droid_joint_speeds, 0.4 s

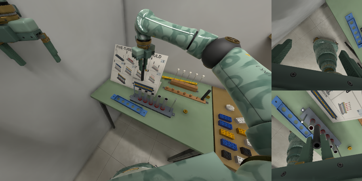R joints 100 23 -83 70 133 -125 71, 572 -149 1077, -1 -2 -100, 35 -94 1, 17. L joints 123 41 -97 80 155 -131 87, 523 272 1201, 0 1 -100, 0 -100 -1, 110. Torso joints 342. Base. Camera 142 -16 1377, 66 -14 -74, -21 -98 0

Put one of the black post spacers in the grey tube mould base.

[0.04, -0.39, -0.01, -0.40, -0.04, 0.03, -0.02, 0.88, 0.00, 0.00, 0.00, 0.00, 0.00, 0.00, 0.00, 0.00, 0.000, 0.000, 0.000, 0.000]
